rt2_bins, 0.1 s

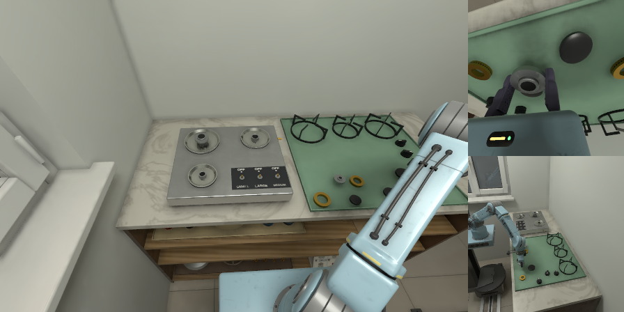R 433 -480 915, -1 0 -100, 0 100 0, 49. Base. Camera 20 180 1542, 68 -4 -73, -5 -100 0

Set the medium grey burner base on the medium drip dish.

0 135 144 133 128 128 128 114 128 128 128
